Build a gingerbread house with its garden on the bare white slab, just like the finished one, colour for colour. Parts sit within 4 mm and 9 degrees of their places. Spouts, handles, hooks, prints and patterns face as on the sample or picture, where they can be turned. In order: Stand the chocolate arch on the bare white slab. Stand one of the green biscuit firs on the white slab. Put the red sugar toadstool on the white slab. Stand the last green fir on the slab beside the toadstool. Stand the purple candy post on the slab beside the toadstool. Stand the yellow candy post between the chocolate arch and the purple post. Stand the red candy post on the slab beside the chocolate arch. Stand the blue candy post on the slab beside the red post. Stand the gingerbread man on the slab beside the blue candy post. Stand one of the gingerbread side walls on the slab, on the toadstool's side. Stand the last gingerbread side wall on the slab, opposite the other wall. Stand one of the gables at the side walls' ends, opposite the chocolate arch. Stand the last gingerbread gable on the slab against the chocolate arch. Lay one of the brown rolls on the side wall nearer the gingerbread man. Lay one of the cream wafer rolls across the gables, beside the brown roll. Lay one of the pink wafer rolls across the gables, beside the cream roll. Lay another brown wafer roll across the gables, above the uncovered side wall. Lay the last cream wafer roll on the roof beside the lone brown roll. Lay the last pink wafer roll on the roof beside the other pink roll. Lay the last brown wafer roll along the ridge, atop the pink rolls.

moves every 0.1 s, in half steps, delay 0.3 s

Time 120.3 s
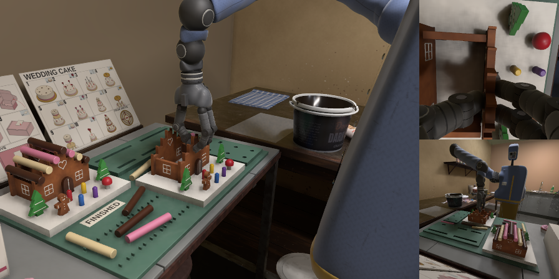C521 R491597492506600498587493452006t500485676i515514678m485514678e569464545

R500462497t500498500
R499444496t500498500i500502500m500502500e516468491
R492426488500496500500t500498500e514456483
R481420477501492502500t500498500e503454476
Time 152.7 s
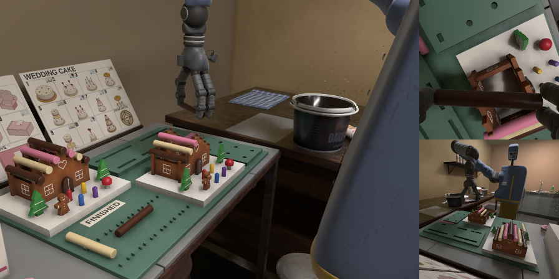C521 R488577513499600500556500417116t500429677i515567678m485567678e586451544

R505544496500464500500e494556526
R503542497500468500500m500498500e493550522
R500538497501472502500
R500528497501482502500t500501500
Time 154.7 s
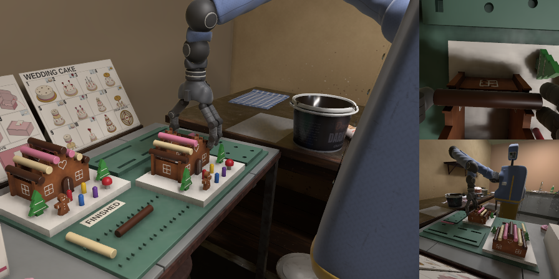C521 R490600512500600500587500450117t500428676i515567678m485567678e581466550

R500496497
Rt500501500i500499500
R500494497t500499500i500501500
Rt500498500i500502500m500502500
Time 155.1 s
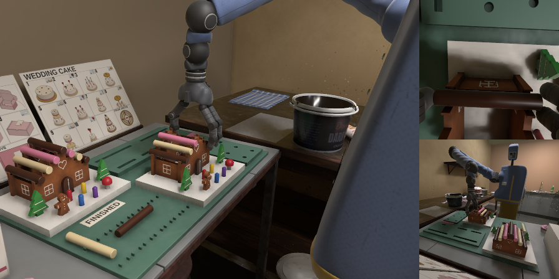C521 R490600512500600500587500450117t500428676i515567678m485567678e580466550

R500494497t500496500i500503500m500504500
R500492497t500496500i500505500m500505500
R500486497t500494500i500508500m500508500
R500478497t500496500
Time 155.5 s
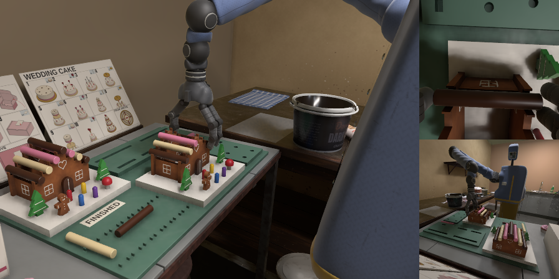C521 R490600512500600500587500450119t500427676i515568678m485568678e580466550

R499462496500492500500t500498500e506478492
R498446491500484500500
R491426474500476500500
R481420456502470499500t500508501i500496500m500497500
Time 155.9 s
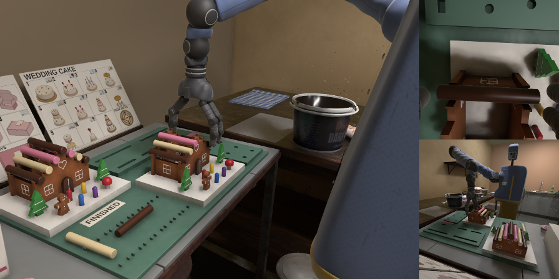C521 R490596512500600500587500451132t500421676i515576678m485576679e581465550

R469436432502466499500t500516500i500488500m500489499e462456464
R460462416500466500500t500514500i500488500e444468461
R455486407500466500500t500508500i500488500m500489500e432482463
R454500403500466500500t500503500i500488500m500487500e424494463
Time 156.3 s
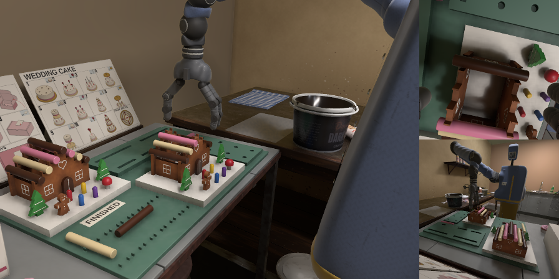C521 R487581505499600500595501469128t500425677i515575678m485575678e581455545

R457508403497466500500t500502500i500488500m500487500e424500463
R457508406498466501500t500505500i500488500m500488500e427500460
R455508404498466501500t500507500i500488500m500488500e424502457
R457510403498466501500t500509500i500488500m500488500e424504454
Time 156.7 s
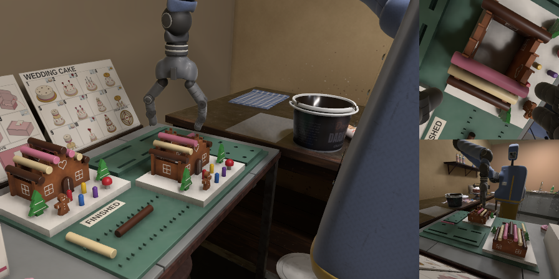C521 R477579485500600500600500495101t500436677i515559678m485560678e566449536

R455510404498466501500t500509500i500488500m500488500e426504450
R457510406498466501500t500509500i500488500m500488500
R457510406498466501500t500511500i500488500m500488500
R455508404500466503500t500512500i500488500m500488500
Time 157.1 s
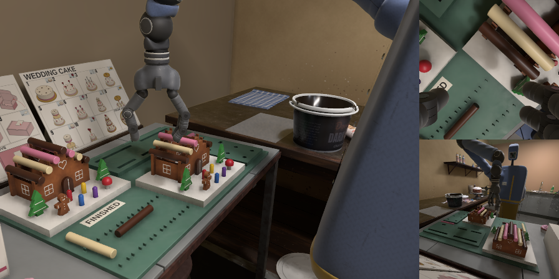C521 R467582464500600500598500521079t500444677i515545678m485545678e549448525

R455508404500468503500t500512500i500488500m500488500e433504434
R455510404498468501500t500512500i500494500m500490500
R457510403498466501500t500512500i500495500m500495500
R457512406498466501500t500512500i500496500m500496500
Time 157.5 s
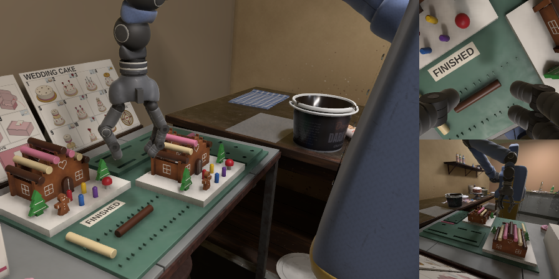C521 R457584444500600499589501546052t500457677i515531678m485531678e532449511

R458522407500466503500t500501500i500498500m500498500
R459536412500466503500t500501499i500496499m500496499e440520423
R465554425500466500500t500501500i500499500m500501500
R472572440498466501500t500505499i500498499m500499499
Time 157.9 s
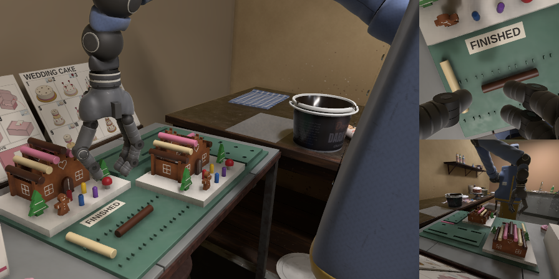C521 R447587423500600499574501567031t500471677i515524678m485524678e518450495

R482580460500470503500i500499500m500499500
R492580481500474503500t500502500i500500501m500500501
R498556491498482501500i500500501m500500501
R502534499t500501500i500498500m500499500
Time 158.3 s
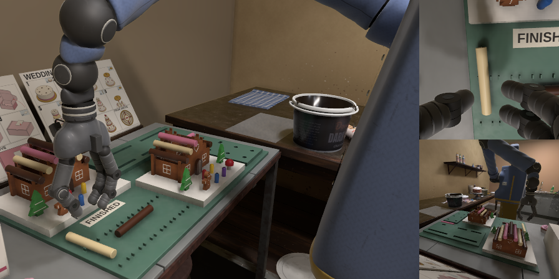C521 R439601408500600499554501584028t500472676i515522677m485523677e505457480

R504514499500498503500t500500501i500500499m500500499
Rt500502500i500498499m500498499
Ri500502500m500501500
hold
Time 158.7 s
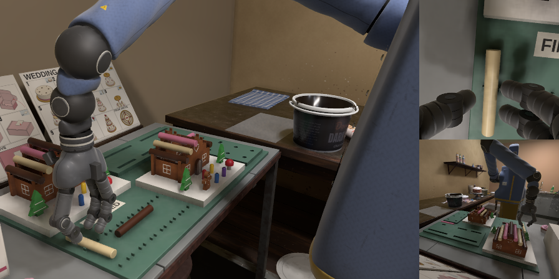C521 R439612407500600499545501589026t500474676i515522678m485522678e500465476

hold
hold
hold
R501500502
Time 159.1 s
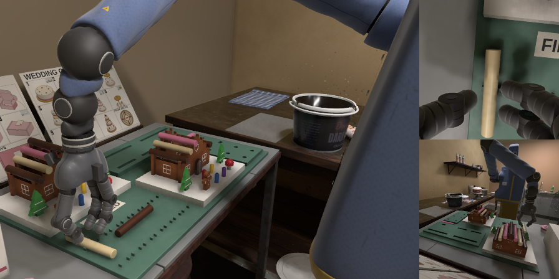C521 R439612407499600499545502589025t500475676i515523678m485522678e500465476

hold
R502498499
hold
hold
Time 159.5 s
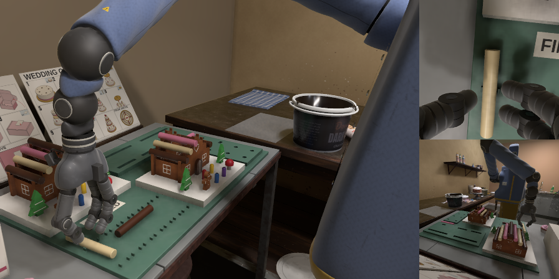C521 R439613407499600499545502589025t500475676i515523678m485522678e500465477

R503510497
R503522497502502499500
R502526499
R502524499t500503500i500496500m500497500
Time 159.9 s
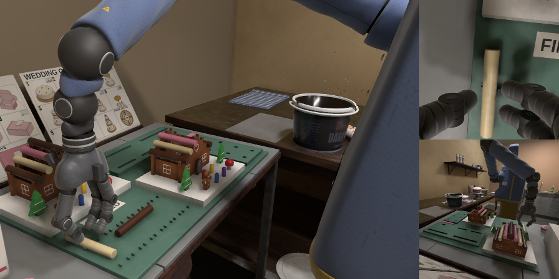C521 R439613407499600499545502589025t500475676i515523678m485522678e499466477

R502516499t500504500m500496500
R500506497i500496500
Rt500504500i500496500m500496500
Rt500504500i500495500m500496500
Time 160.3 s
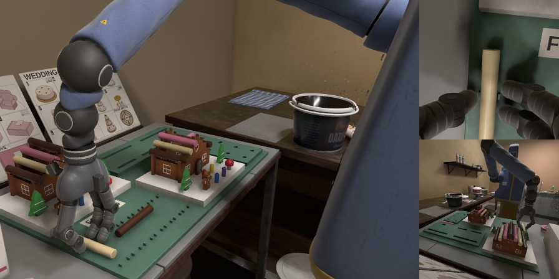C521 R439619407500600499546501589022t500477676i515522678m485521678e498469476

Rt500499500m500496500
Ri500495500m500501500
R502498499t500502499i500499499m500499499
R502494499t500505499i500498499m500498499
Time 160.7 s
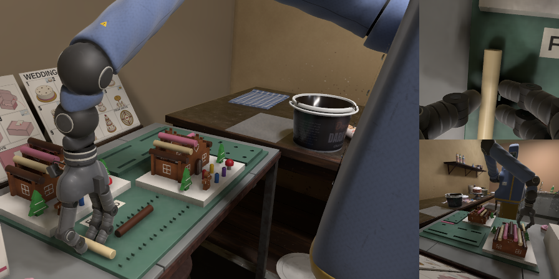C521 R439619407500600499546501589016t500480677i515519678m485518678e497470476

R500486497
R500472497i500498499
R502458499t500502499e512472498
R503442500502500499500
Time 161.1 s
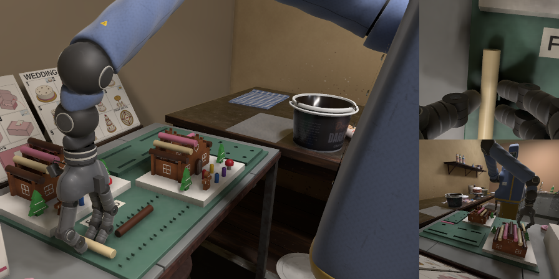C521 R439618407500600499546501589015t500480676i515518678m485517678e498469476

R504424505
R507410515503500497500
R515406527503500497500
R522412544504502499500
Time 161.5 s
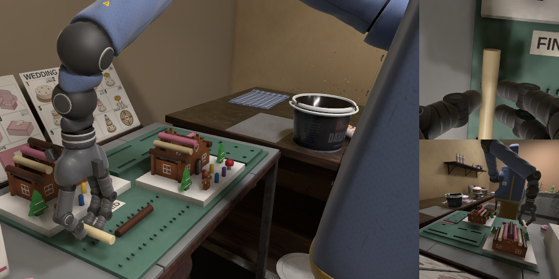C521 R439608407500600500546500589015t500480676i515518678m485517678e500463476

R529426562505502496500
R536450577505500496500e551456541
R540470587505500496500e551464548
R542484593e548478554
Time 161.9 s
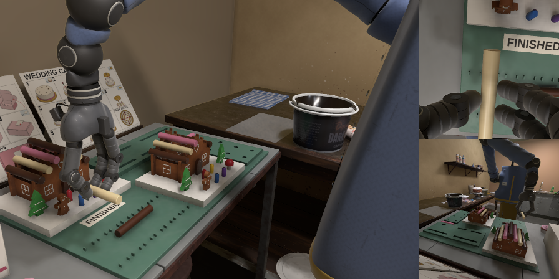C521 R443589415501600502546498589015t500480676i515517678m485517678e509449479

R545490593505500496500
R544494592
R542494590506502498500
R544494592
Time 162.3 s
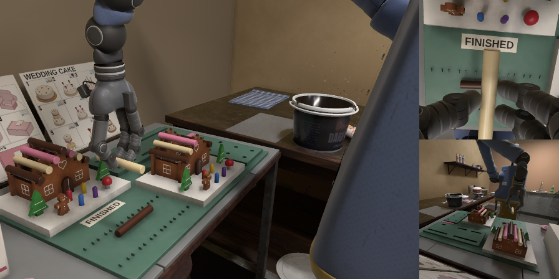C521 R452583435503600505546495588015t500480676i515517678m485517678e521441490

R542492593505500496500e552486543
R544492592505500496500e551486538
R542492590506502498500e551490538
R542494590506502498500e549494539
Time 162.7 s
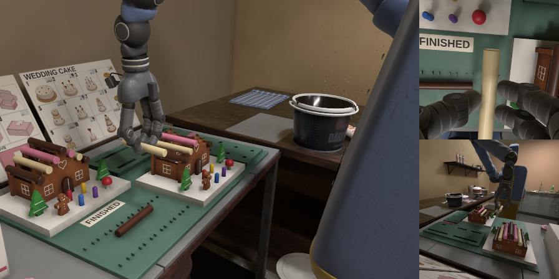C521 R462582456504600507547492588015t500480676i515517678m485517678e533438503

R543494594506500498500e552494540
R542492593506500498500e554512554
R542494590e556530566
R544504592505502496500e554546572
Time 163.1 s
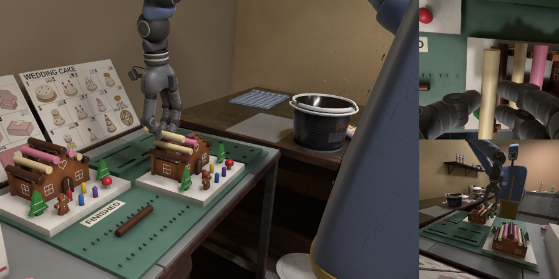C521 R471581477506599510547488587015t500480676i515517678m485517678e546435512

R541512588e547550568
R533532569506500498500e525546547
R523546549506500498500e506538529
R512546524e492530515
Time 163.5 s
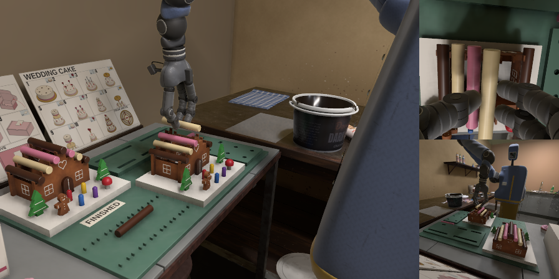C521 R481581498508599512548485587015t500480676i515517678m485517678e559440525

R502530506
R500514497
hold
hold
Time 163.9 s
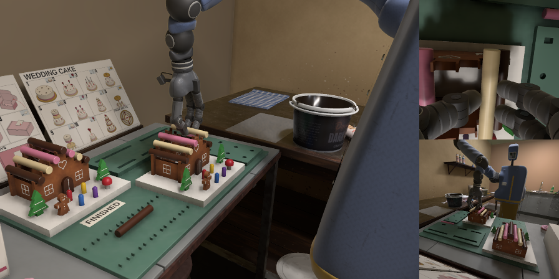C521 R485591508509599514547483586015t500480676i515517678m485517678e563448533

hold
hold
R499496496
R498496494
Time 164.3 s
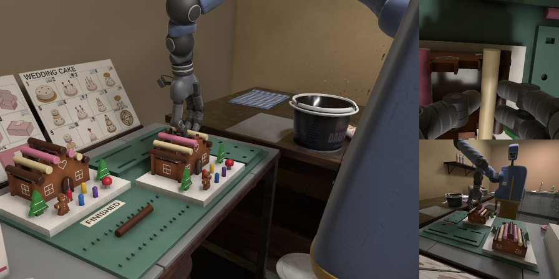C521 R486592508509598515548483586015t500480676i515517678m485517678e562449533

hold
hold
hold
R500496497
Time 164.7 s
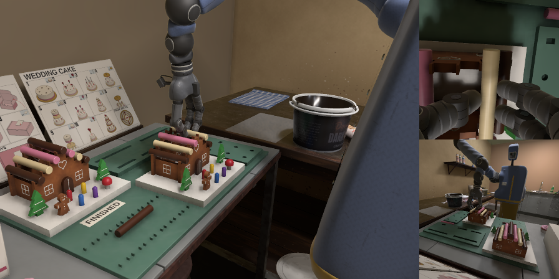C521 R485592507509598515548483586015t500480676i515517678m485517678e561449533

R503496497499498498500
R503498497
R502502499
R500506497
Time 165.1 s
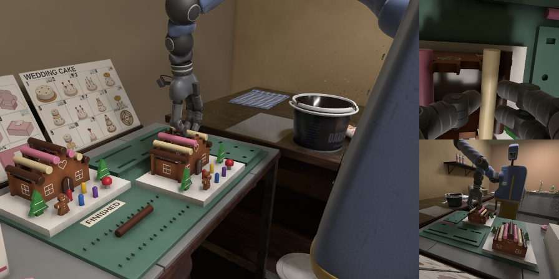C521 R485592507509599514547483587015t500480676i515517677m485517678e562449533

R500506497
R500506497e494520508
R500506497e497528515
R500506497e499532517
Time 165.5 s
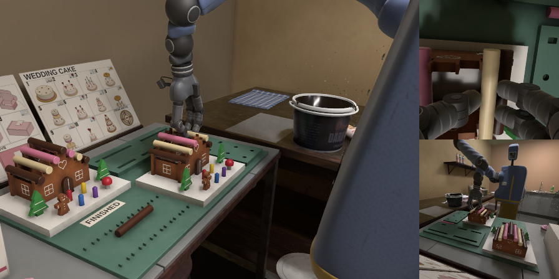C521 R486593507510599514547483587015t500480676i515517677m485517678e561450533

R500506497e499530517
Re499520511
hold
hold
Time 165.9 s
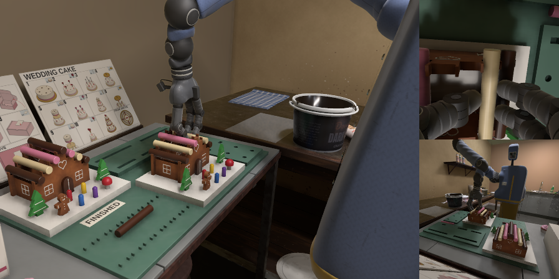C521 R486595507510599514547483587015t500480676i515517677m485517678e561454536

hold
hold
Ri500499500
R500496497t500499500i500499500m500499500
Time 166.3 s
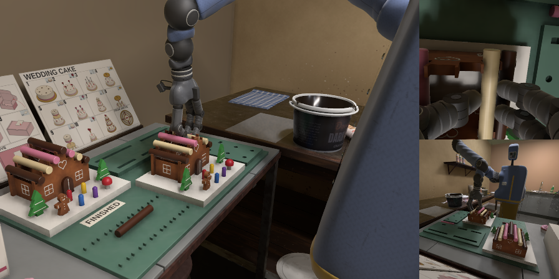C521 R486595507510598514547483587015t500480676i515517677m485517678e561456537

R500494497t500498500i500502500m500502500
R500492497t500497500i500503500m500503500
R500486497t500497500i500504500m500504500
R500478497i500504500m500505500
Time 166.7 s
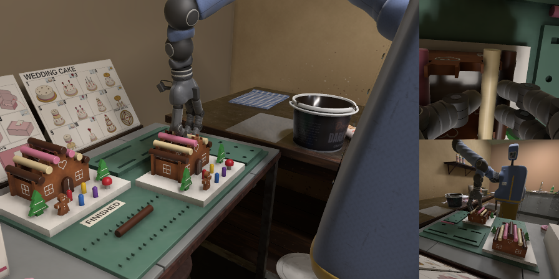C521 R486595507510599514547483587016t500479676i515518678m485517678e561456537

R501462502503498503500
R501448510503498510500t500499500i500502500
R499440535504496515500
R496442564504496517500t500495500i500505500m500505500
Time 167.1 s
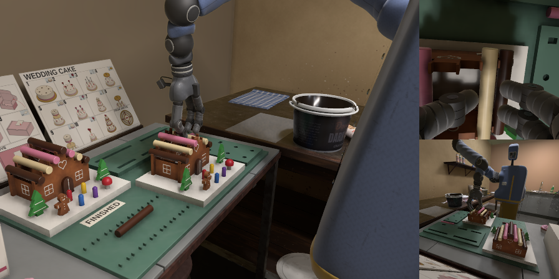C521 R486592507509599514546483587023t500476676i515522678m485521678e562454537

R493458585506496519500t500491500i500509500m500509500
R491478594506494519500t500496500i500505500m500504500e578512533
R489494598507494520500t500491500i500510500m500510500e581542546
R491502597505496522500t500496500i500504500m500504500e581568555
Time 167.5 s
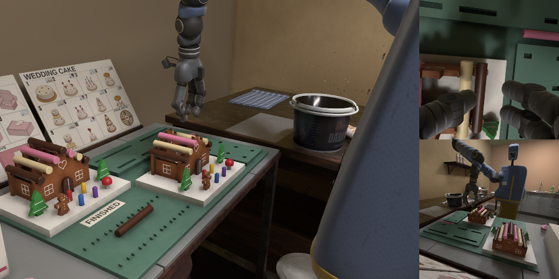C521 R485580518497598518546486588029t500473676i515525678m485525678e575449540

R493510600505496522500t500488500i500512500m500512500e581572552
R492518596507494520500t500497500i500504500m500504500e579586553
R493536585507494520500t500490500i500511500m500511500e570592548
R495560575507496520500t500497500i500504500m500504500
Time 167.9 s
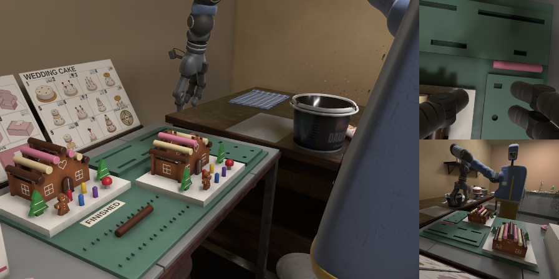C521 R482579540482596520544489589046t500465677i515533678m485533678e593457549

R496578554508496522500t500489500i500511500m500511500
R497590537507494523500t500496500i500503500m500503500
R500588518505494522500t500489500i500510500m500510500e545576522
R502580506506496519500t500484500i500516500m500516500
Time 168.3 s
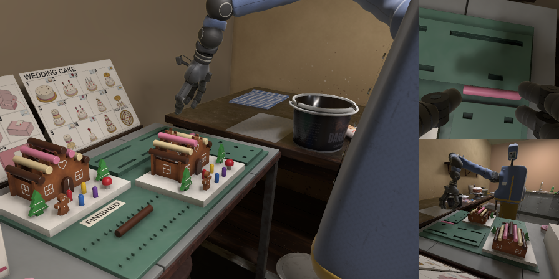C521 R481590559468592523542492590063t500457677i515542678m485542678e607473558

R502558499t500477500i500524500m500524500
R500534497501500507500t500480500i500524500m500524500
R498516494t500484500
R500504494t500490500
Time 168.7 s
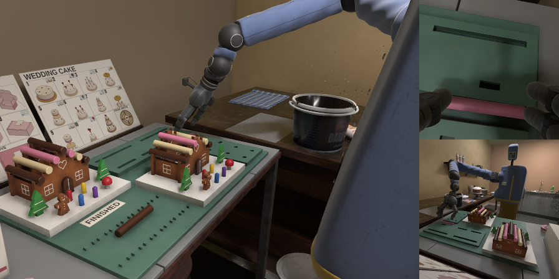C521 R480608564456586526540493591091t500442677i515556678m485556678e615488563

hold
hold
Rt500500499
R500500497t500501500
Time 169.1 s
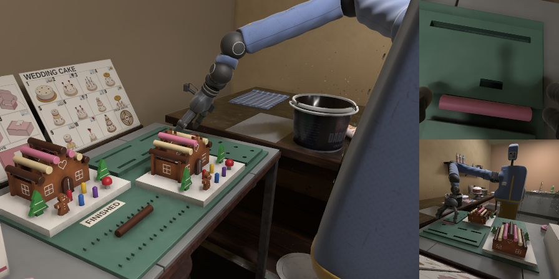C521 R480612564454585526540494591130t500423677i515575678m485575678e616492563

R502508496502500499500
R503518495
R503524495
R503524497t500504500i500496500m500496500
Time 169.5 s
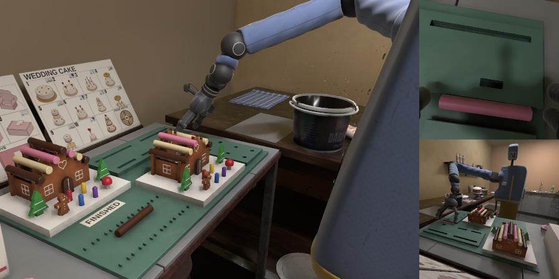C521 R480612564454585526540494591130t500423677i515575678m485575678e617492563

R502516499t500505500
R500506497i500495500m500496500
Rt500503500i500495500m500495500
hold
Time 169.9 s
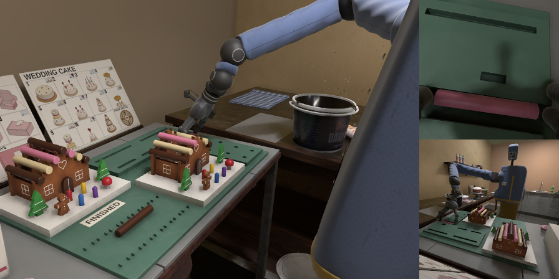C521 R481618563454585526540494591127t500425677i515574678m485574678e615495564

Rt500498500i500499500m500499500
Rt500501500i500499500m500499500
hold
Rt500504500i500497500m500497500
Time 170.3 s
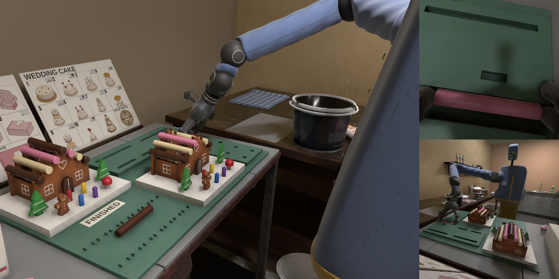C521 R481618563454585526540494591120t500427677i515569678m485570678e615496564

Rm500496500
Rm500495500
R500492497t500503500i500498500
R500486497
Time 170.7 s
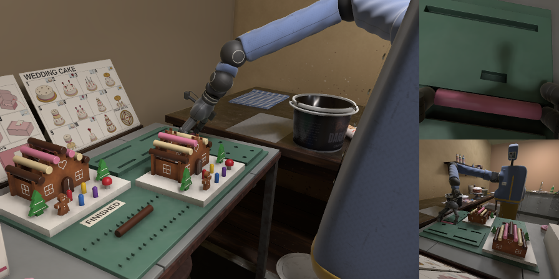C521 R481618563454585526540494591118t500428677i515567678m485570678e615496564

R500476497m500496501
R500466497e506484498
R500458497500506500500t500502500e499478496
R500452494502516499500t500501500m500497500
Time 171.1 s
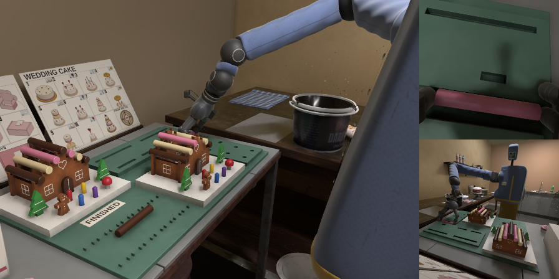C521 R481617563454585526540494591116t500429676i515565678m485569678e616495564

R499446490502526499500i500501500
R498436488500532500500m500498500
R499434483500536500500
R499436477502536499500e443450483
